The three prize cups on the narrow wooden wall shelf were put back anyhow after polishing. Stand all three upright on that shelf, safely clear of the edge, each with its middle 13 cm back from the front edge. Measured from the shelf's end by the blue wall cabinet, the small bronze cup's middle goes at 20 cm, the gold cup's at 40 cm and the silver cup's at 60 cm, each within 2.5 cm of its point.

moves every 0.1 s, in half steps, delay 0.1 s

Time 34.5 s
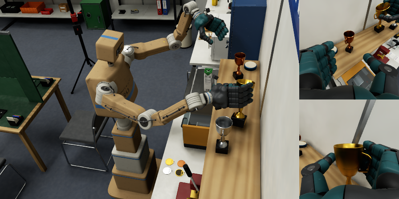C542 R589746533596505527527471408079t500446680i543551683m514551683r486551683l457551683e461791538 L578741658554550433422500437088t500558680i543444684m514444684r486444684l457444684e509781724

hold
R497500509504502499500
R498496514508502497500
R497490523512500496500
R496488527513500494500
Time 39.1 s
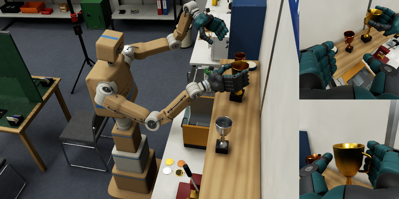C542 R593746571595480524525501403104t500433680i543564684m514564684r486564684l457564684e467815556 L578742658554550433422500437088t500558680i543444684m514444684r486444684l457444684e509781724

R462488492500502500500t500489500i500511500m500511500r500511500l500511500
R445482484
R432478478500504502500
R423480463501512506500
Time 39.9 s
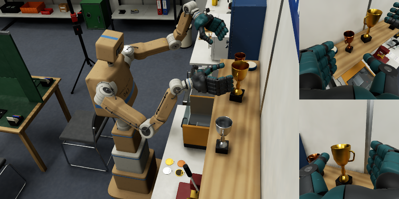C542 R570741559599488507507506400125t500423681i543574684m514574684r486574684l457574684e459818545 L578741658554550433422500437088t500558680i543444684m514444684r486444684l457444684e509781725

R464500449505534517500
R462498447507534517500
R462500447507534519500
R462500447507534519500
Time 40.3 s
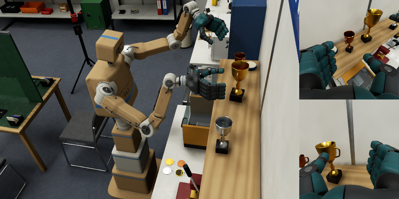C542 R562741547598501482482510402125t500423681i543574684m514574684r486574684l457574684e459814543 L578742658554550433422500437088t500558680i543444684m514444684r486444684l457444684e509781724

R464500449507534517500
R466500449507534517500
R466502449505534519500
R466502449505534519500
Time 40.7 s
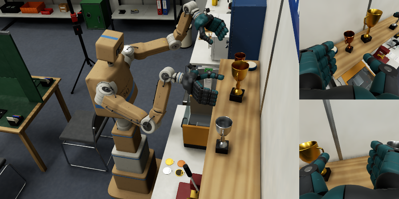C542 R555741535590515460458511410125t500423681i543574684m514574684r486574684l457574684e462807544 L578741658554550433422500437088t500558680i543444684m514444684r486444684l457444684e509781724

R464500449507534519500
R463502447507534519500
R463500447507534519500
R465502447507534517500
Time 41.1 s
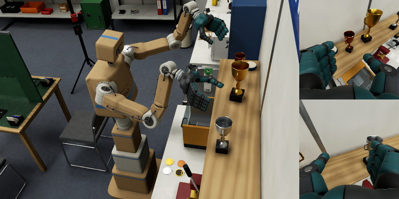C542 R548742525578527443439509421125t500423680i543574684m514574684r486574684l457574684e466799547 L578742658554550433422500437088t500558680i543444684m514444684r486444684l457444684e509781724

R466500449505534517500
R468502452505530517500
R474502460504526514500
R479502467504522512500
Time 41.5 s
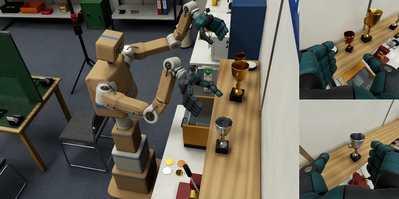C542 R541742513556540428420503440125t500423680i543574684m514574684r486574684l457574684e468791549 L578742658555550433422500437088t500558680i543444684m514444684r486444684l457444684e509781724

R482502476503516508500
R488500490501508504500
hold
R496500501
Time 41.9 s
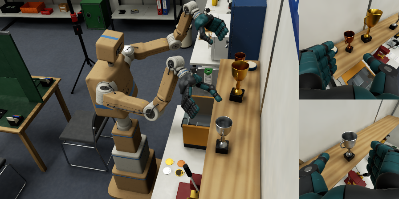C542 R538742508547544423415500448125t500423680i543574684m514574684r486574684l457574684e469787550 L578742658554550433422500437088t500558680i543444684m514444684r486444684l457444684e509781724

hold
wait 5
R504508487t500505500i500495500m500495500r500495500l500495500
R514514474t500511500i500489500m500489500r500489500l500489500
R524522458t500512500i500488500m500488500r500488500l500488500
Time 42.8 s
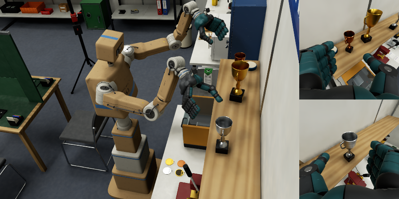C542 R540743507547544423415500448122t500424680i543572684m514572684r486572684l457572684e469787550 L578741658554550433422500437088t500558680i543444684m514444684r486444684l457444684e509781724

R529524449t500502500i500499500m500499500r500499500l500499500
R530526443t500509500i500497500m500497500r500497500l500497500
R530524443t500503500i500497500m500497500r500497500l500497500
R528522447t500505500i500497500m500497500r500497500l500497500
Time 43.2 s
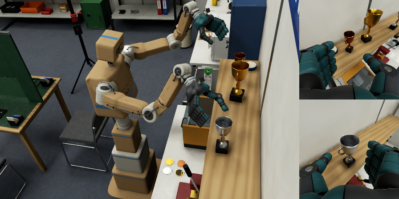C542 R547748495547544423415500448106t500433681i543565684m514565684r486565684l457565684e467787547 L578742658554550433422500437088t500558680i543444684m514444684r486444684l457444684e509781724

R526520456t500513500i500494500m500493500r500493500l500493500
R521516462t500502500i500499500m500499500r500499500l500499500
R515512467t500509500i500496500m500496500r500496500l500496500
R510508476t500496500i500501500m500501500r500501500l500501500
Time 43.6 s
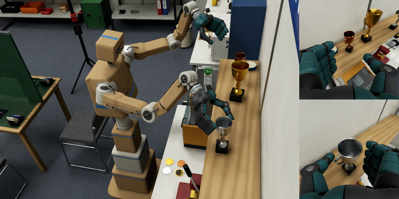C542 R553752485547544423415500448095t500440681i543560684m514560684r486560684l457560684e466785545 L578742658554550433422500437088t500558680i543444684m514444684r486444684l457444684e509781724

R507506483
R501504492
hold
hold
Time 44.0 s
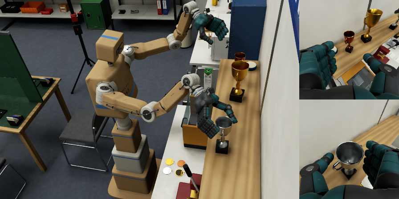C542 R555753482547544423415500448097t500438681i543561684m514561684r486561684l457561684e466783545 L578742658554550433422500437088t500558680i543444684m514444684r486444684l457444684e509781725

R496502503
Rt500502500i500497500m500497500r500497500l500497500
Rt500508500i500492500m500492500r500492500l500492500
Rt500511500i500488500m500488500r500488500l500488500
Rt500511500i500488500m500488500r500488500l500488500
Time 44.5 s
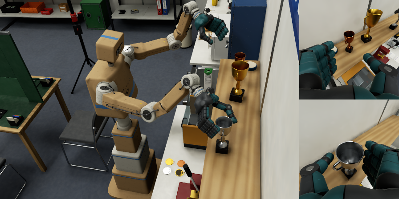C542 R555753482547544423415500448091t500439681i543556684m514556684r486556684l457556684e466784545 L578741658554550433422500437088t500558680i543444684m514444684r486444684l457444684e509781724

Rt500511500i500488500m500488500r500488500l500488500
Rt500511500i500488500m500488500r500488500l500488500
Rt500512500i500488500m500488500r500488500l500488500
Rt500512500i500495500m500502500r500502500l500495500
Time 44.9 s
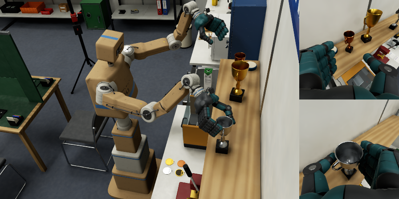C542 R555753482547544423415500448066t500450681i543543684m514543684r486543684l457543684e466784545 L578741658554550433422500437088t500558680i543444684m514444684r486444684l457444684e509781724

Rt500499500i500494500l500494500
R496502503502500500500t500501499i500498499m500498499r500498499l500498499
Rt500506499i500494499m500493499r500493499l500494499
Rt500514498i500492499m500492499r500492499l500492499
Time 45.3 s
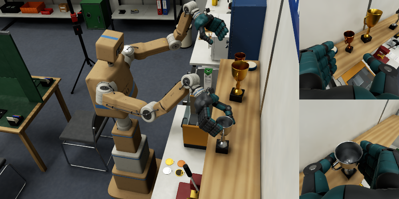C542 R555753482547544424415500448066t500450681i543542684m514542684r486542684l457542684e466783545 L578742658554550433422500437088t500558680i543444684m514444684r486444684l457444684e509781724

Rt500518497i500491499m500491499r500491499l500491499
hold
hold
hold
R499488504
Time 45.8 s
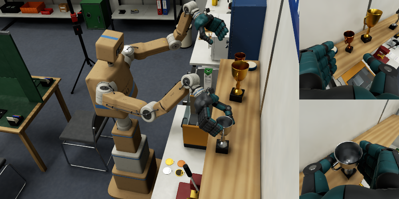C542 R555753482547544424415500448063t500451680i543541684m514541684r486541684l457541684e466783545 L578741658554550433422500437088t500558680i543444684m514444684r486444684l457444684e509781724

R502478510
R506470525498498498500
R513474543498494498500
R519482560500490498500
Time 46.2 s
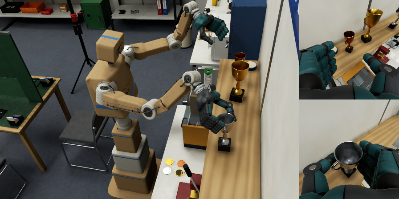C542 R557750485548544424416500446063t500451680i543541684m514541684r486541684l457541684e467780547 L578742658554550433422500437088t500558680i543444684m514444684r486444684l457444684e509781724

R527492571500488498500
R534500576500488500500
R539502579500488500500
R537498581500486500500
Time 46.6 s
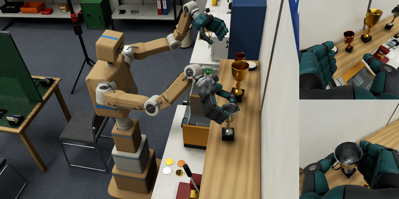C542 R565748500554544429420500440063t500451680i543541684m514541684r486541684l457541684e470779553 L578742658554550433422500437088t500558680i543444684m514444684r486444684l457444684e509781725

R535500580500486498500
R531500572500486498500
R528500564500488500500
R522498553500490500500
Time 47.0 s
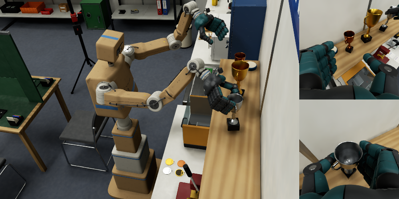C542 R574749516561544434427500432063t500451680i543541684m514541684r486541684l457541684e474779562 L578742658554550433422500437088t500558680i543444684m514444684r486444684l457444684e509781725

R517500546500492500500
R512502537500492498500
R509500529500494498500
R502500516
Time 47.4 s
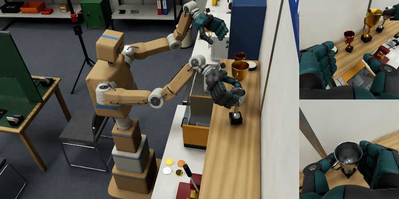C542 R579749525564544437430500428063t500451680i543541684m514541684r486541684l457540684e475778567 L578742658554550433422500437088t500558680i543444684m514444684r486444684l457444684e509781725

R497498507500498500500
hold
hold
hold
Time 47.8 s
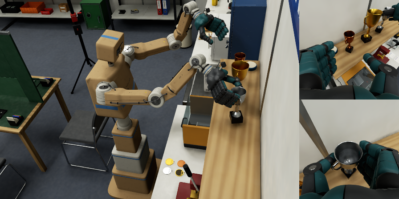C542 R580749527565544438432500427063t500451680i543541684m514541684r486541684l457540684e476777568 L578742658554550433422500437088t500558680i543444684m514444684r486444684l457444684e509781725

hold
R492500499
hold
hold
hold
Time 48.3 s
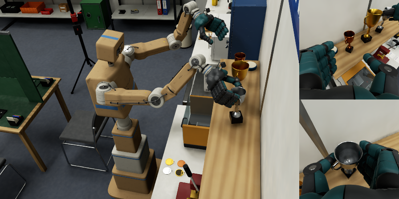C542 R580749526565544438432500427063t500451680i543541684m514541684r486541684l457540684e476778568 L578742658554550433422500437088t500558680i543444684m514444684r486444684l457444684e509781725

R493500497502500502500
R491502493507500503500
R491506493507500503500
R491512493505500503500
R493514495
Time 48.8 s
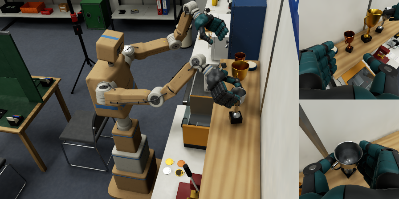C542 R579749525565547440432501427063t500451680i543541684m514541684r486541684l457541684e475776567 L578742658554550433422500437088t500558680i543444684m514444684r486444684l457444684e509781725

R494514499502500502500
R494514501
R492512501
hold
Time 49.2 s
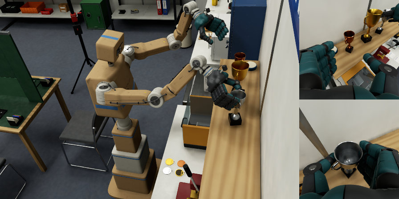C542 R579753525564549441432501427063t500451680i543541684m514541684r486541684l457540684e475777566 L578742658554550433422500437088t500558680i543444684m514444684r486444684l457444684e509781725

hold
hold
hold
R498506498t500509499i500496499m500496499r500496499l500496499
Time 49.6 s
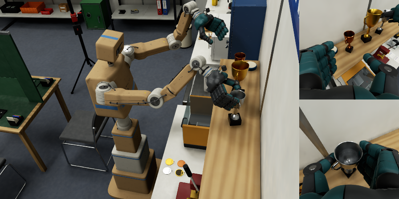C542 R579753525564549441432501427063t500451680i543541684m514541684r486541684l457540684e475778566 L578741658554550433422500437088t500558680i543444684m514444684r486444684l457444684e509781725

Rt500499500i500500501m500500501r500499500l500500501
Ri500501500m500501500r500501500l500501500
Rt500499500i500502500m500502500r500502500l500502500
Rt500498500i500502500m500502500r500502500l500502500
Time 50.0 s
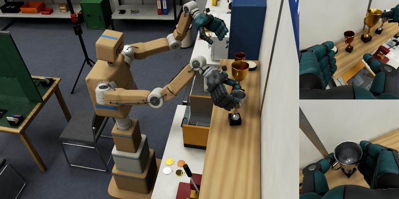C542 R579753525564549441432501427066t500449680i543542684m514542684r486542684l457542684e475777566 L578742658554550433422500437088t500558680i543444684m514444684r486444684l457444684e509781724

Rt500497500i500503500m500503500r500503500l500503500
Rt500491500i500510500m500510500r500512500l500510500
Rt500492500i500511499m500511499r500514499l500511499
Rt500495500r500509499
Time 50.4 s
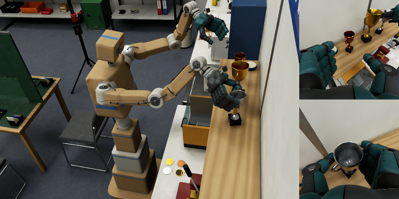C542 R580754525564549441432501427077t500445680i543548684m514548684r486548684l457548684e475777566 L578742658554550433422500437088t500558680i543444684m514444684r486444684l457444684e509781724

Rt500499500
Rr500501500
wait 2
R481496509t500494500i500506500m500506500r500506500l500506500
R469490521t500491500i500509500m500509500r500509500l500509500
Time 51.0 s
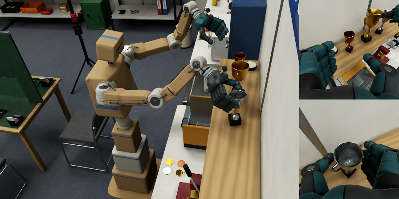C542 R579753525564549441432501427086t500443680i543554683m514554683r486554683l457554683e475777566 L578742658554550433422500437088t500558680i543444684m514444684r486444684l457444684e509781725

R459484533
R450480542
R439472550
R432470555
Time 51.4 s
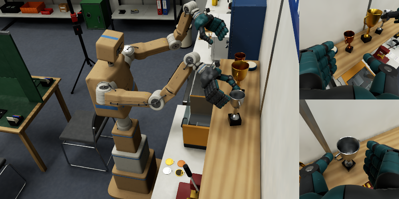C542 R570749533564549441432501427101t500435681i543563683m514563683r486563683l457563683e476782567 L578742658554550433422500437088t500558680i543444684m514444684r486444684l457444684e509781725

R433470549
R439470540
R450474530
R461482522
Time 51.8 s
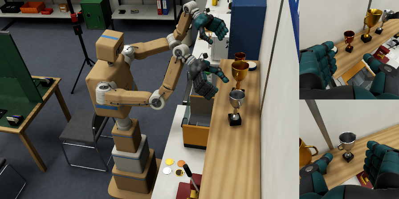C542 R559743542564549441432501427103t500434681i543563683m514563683r486563683l457563683e476783569 L578741658554550433422500437088t500558680i543444684m514444684r486444684l457444684e509781724

R478492512
hold
hold
hold
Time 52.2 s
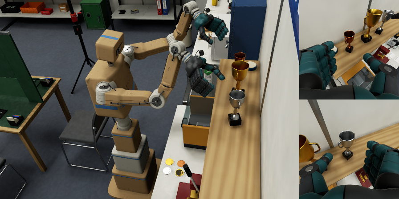C542 R554741545564549441432501427103t500434681i543563683m514563683r486563683l457563683e477782570 L578742658554550433422500437088t500558680i543444684m514444684r486444684l457444684e509781724

hold
R494500499
hold
hold
hold
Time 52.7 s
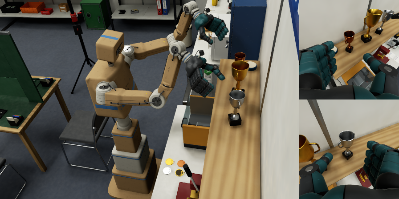C542 R554741545564549441432501427103t500434681i543563683m514563683r486563683l457563683e477782570 L578742658554550433422500437088t500558680i543444684m514444684r486444684l457444684e509781724

hold
hold
hold
hold
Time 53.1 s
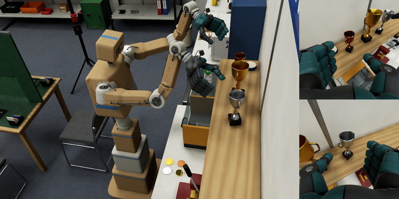C542 R554741545564549441432501427103t500434681i543563683m514563683r486563683l457563683e477782570 L578742658554550433422500437088t500558680i543444684m514444684r486444684l457444684e509781724

hold
hold
hold
hold
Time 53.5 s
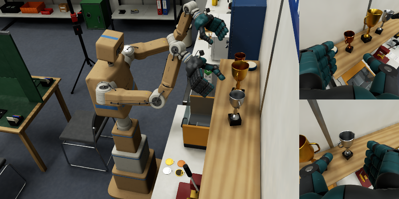C542 R554741545564549441432501427103t500434681i543563683m514563683r486563683l457563683e477782570 L578742658554550433422500437088t500558680i543444684m514444684r486444684l457444684e509781724

done
